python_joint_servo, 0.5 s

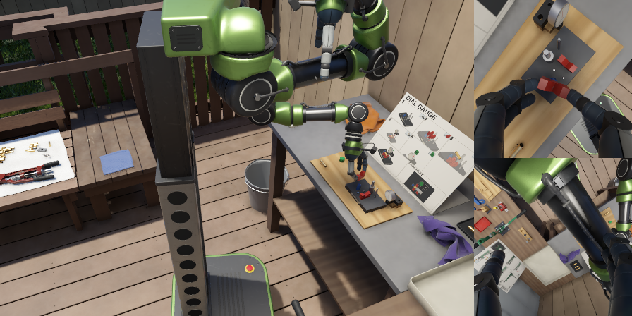R joints -22 81 135 36 114 -30, 264 -213 1601, 2 0 -100, 23 97 0, 126, tips 0 -75 146, 12 74 147, -12 74 147. L joints -10 11 84 39 -99 58, 552 55 967, 29 -14 -95, -64 -76 -9, 37, tips 0 25 145, 12 -26 148, -12 -31 147. Torso joints 807. Base. Camera 5 -1002 2017, 6 75 -66, 100 -9 -1
right.servo_j([-0.380, 1.407, 2.362, 0.623, 1.997, -0.532])
right.gripper.move(0.126)
right.move_thumb(0.000, -0.075, 0.146)
right.move_index(0.012, 0.074, 0.147)
right.move_middle(-0.012, 0.074, 0.147)
left.servo_j([-0.177, 0.200, 1.469, 0.681, -1.724, 1.007])
left.gripper.move(0.037)
left.move_thumb(0.000, 0.025, 0.145)
left.move_index(0.012, -0.026, 0.148)
left.move_middle(-0.012, -0.031, 0.147)
torso.move(0.807)
base.move(0.000, 0.000, 0.000)

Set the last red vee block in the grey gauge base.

right.servo_j([-0.383, 1.410, 2.365, 0.619, 1.991, -0.534])
left.servo_j([-0.190, 0.472, 0.921, 0.616, -1.835, 0.679])
left.gripper.move(0.022)
left.move_thumb(0.000, 0.020, 0.144)
left.move_index(0.012, -0.017, 0.146)
